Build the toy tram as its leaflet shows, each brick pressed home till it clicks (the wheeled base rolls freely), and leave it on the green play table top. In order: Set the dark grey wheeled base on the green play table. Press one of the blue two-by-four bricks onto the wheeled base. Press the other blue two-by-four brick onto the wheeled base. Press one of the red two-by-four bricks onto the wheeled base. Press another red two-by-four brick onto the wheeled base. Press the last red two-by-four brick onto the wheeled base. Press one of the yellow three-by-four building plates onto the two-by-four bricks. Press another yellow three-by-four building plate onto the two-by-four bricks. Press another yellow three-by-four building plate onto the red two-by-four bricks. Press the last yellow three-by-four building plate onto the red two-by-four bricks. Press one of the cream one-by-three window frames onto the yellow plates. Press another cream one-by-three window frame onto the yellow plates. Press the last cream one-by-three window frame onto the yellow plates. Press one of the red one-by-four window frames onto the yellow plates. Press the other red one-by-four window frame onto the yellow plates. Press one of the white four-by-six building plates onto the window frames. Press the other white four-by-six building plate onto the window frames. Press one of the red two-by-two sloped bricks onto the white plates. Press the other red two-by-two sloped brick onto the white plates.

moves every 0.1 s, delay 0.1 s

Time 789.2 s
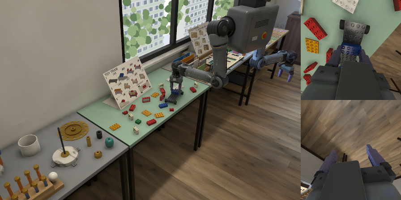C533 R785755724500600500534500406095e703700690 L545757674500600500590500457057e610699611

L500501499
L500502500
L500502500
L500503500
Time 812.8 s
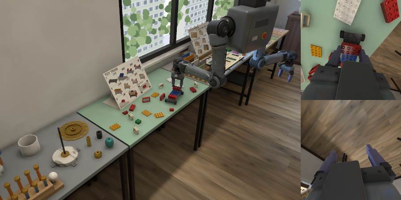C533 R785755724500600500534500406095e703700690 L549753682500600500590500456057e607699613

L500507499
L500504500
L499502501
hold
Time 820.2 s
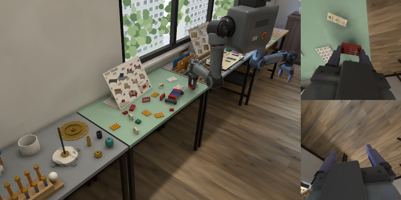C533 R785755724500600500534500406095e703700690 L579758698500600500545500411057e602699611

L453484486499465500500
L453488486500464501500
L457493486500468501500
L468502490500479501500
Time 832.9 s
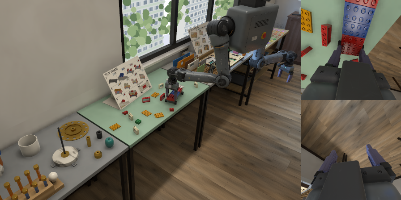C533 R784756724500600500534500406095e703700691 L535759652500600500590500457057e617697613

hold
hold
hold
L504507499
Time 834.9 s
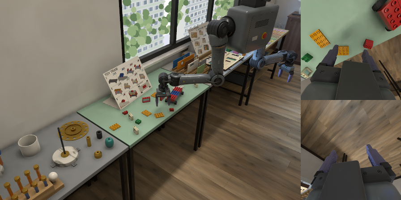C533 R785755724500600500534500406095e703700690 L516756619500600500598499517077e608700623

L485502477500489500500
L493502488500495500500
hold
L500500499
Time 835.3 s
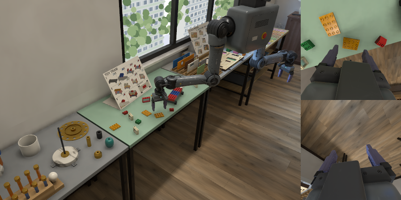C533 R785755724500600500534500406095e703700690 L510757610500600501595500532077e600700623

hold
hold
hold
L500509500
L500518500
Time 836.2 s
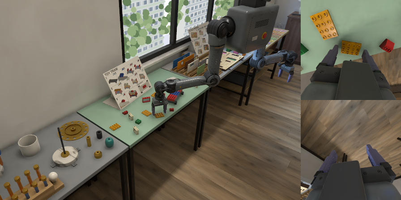C533 R785755724500600500534500406095e703700690 L510768610500600500595499532077e599700622

L500506500
hold
hold
L500499500500500500460
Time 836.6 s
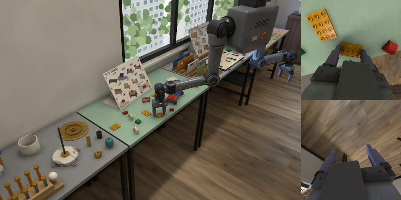C533 R785755724500600500534500406095e703700690 L510770610500600500595500532065e599700622

L500500500500500500460
L500500500500500500490
L500500500500500500490
L500500500500500500490
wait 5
L502488503
L505476508500502500500
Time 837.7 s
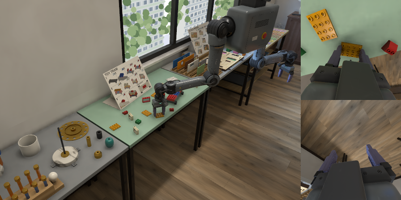C533 R785755724500600500534500406095e703700690 L510770610500600500595500532057e599700622

L514472524500508500500
L523473540500515500500
L529478550500520500500
L531483554500524499500
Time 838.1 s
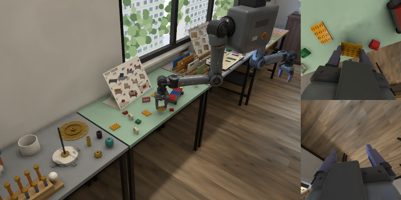C533 R785755724500600500534500406095e703700690 L516758620500600500598500520057e607700622

L532487556500526499500
L532489556501526500500e514496485
L532491556501525500500e507497485
L531493553500523500500e500499488
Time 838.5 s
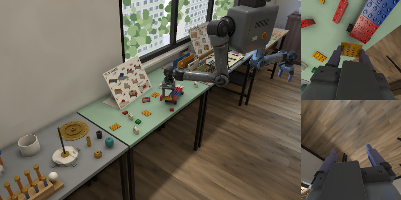C533 R785755724500600500534500406095e703700690 L530752644500600499598500483057e616698616

L524500543500517499500e496501492
L516507530501510499500
L509510515
L503510504
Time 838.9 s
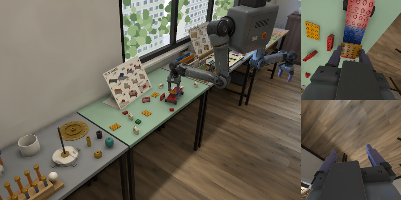C533 R785755724500600500534500406095e703700690 L540751663500600500591500458057e614698612

L500508500
L500504500
L500502500
L500502500
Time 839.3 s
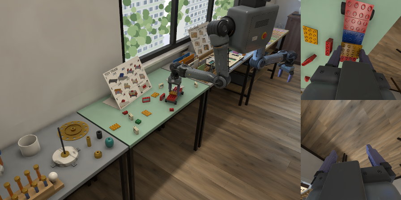C533 R785755724500600500534500406095e703700690 L541755664500600500591500458057e614698611

hold
hold
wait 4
L500501501
L500502501
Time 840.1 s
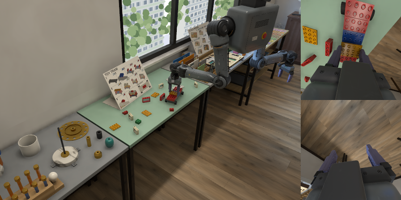C533 R785755724500600500534500406095e703700690 L541755664500600500591500458057e614698611

L500503500
L500503500
L500503500
L501504499
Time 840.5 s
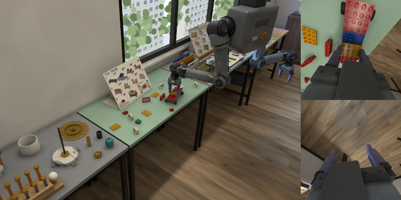C533 R785755724500600500534500406095e703700690 L541756665500600500591500458057e614698611

L502507498500500500500
L504510497
L506514496499500499500
L507517496
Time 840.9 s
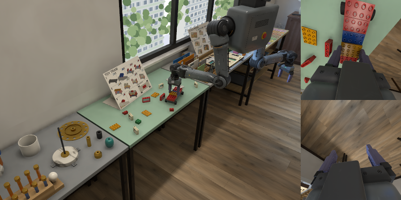C533 R784756724500600500534500406095e703700690 L541756664500600500590501457057e614698611

L508520495
L509518495
L509518495
hold
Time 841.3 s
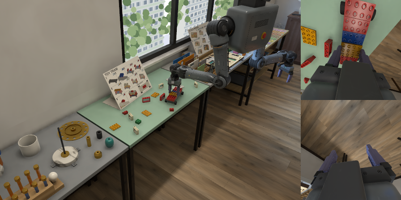C533 R784756724500600500534500406095e703700691 L541757664499600500590501457057e614698610

hold
hold
L505509499
L502502501499500499510
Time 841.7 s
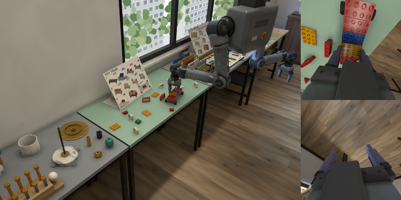C533 R784756724500600500534500406095e703700690 L541757664499600500590501457057e614698610

L501500501
hold
hold
hold
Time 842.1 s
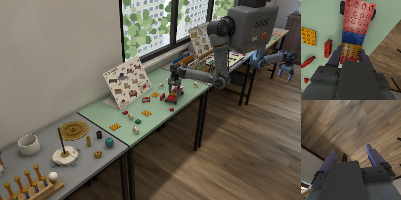C533 R785755724500600500534500406095e703700690 L541757665500600500590500457057e613698611

L500501500500500500500
L499499500500500500511
L496491497500501500500
L491485492
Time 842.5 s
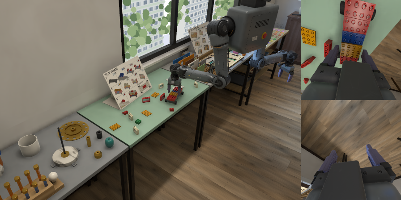C533 R785755724500600500534500406095e703700690 L541757664500600500590500457078e613698611

L477488481500503500500
L464495469500506500500
L457501463500508500500
L455504460500509500500
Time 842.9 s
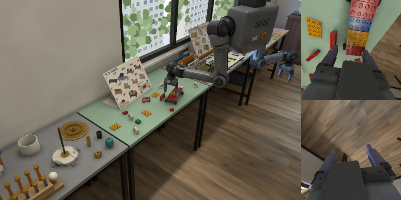C533 R785755724500600500534500406095e703700690 L531753656500600500588500453078e613699617

L453505459500509500500
L453505459500510501500
L453505459499510501500
L453505459499509501500
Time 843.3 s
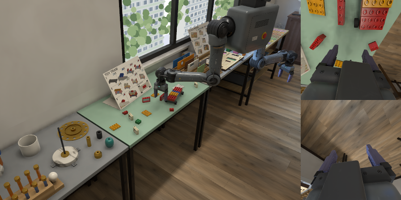C533 R785755724500600500534500406095e703700690 L511755638500600501580500440078e600700625

L455504461500508501500
L460503465500507500500
L471503475500505500500
L482502485
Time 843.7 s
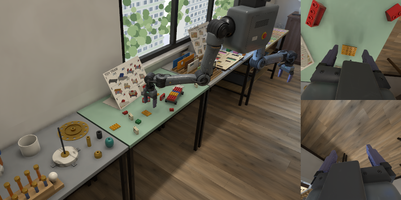C533 R785755724500600500534500406095e703700690 L492757621501600500572500431078e581699623

L492501493499501501500
L497500497
hold
hold
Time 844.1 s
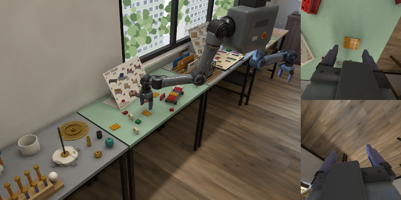C533 R785755724500600500534500406095e703700690 L487757616500600500570500429078e576698620

hold
L501509500
L501519500
L501524499
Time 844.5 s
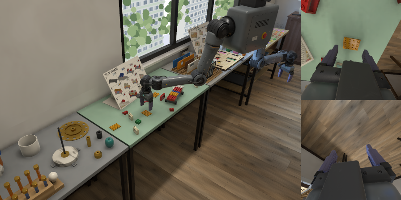C533 R785755724500600500534500406095e703700690 L487760616500600500570500429078e576698620

L501524499500500500488
L500519500
L500512500
L500506500
